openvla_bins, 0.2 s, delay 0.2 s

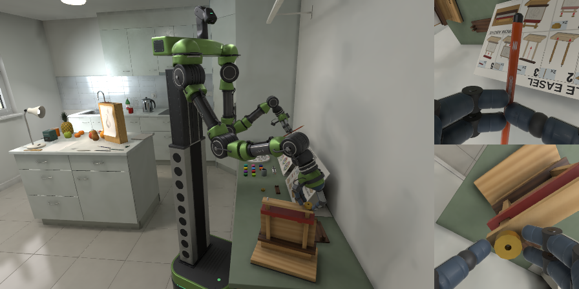R 334 216 873, 12 86 50, -62 -33 71, 30, tips 0 -24 145, 12 23 147, -12 23 147. L 466 -71 1509, 32 85 -41, 53 20 83, 0, tips 0 7 128, 12 -7 130, -12 -7 130. Base. Camera 1618, -3 -95 -32

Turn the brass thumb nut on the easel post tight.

128 128 128 128 128 128 63 128 128 128 128 128 128 128 128 128 128 128 128 128 128 128 0 128 128 128 128 128 128 128 128 128 128 128 128
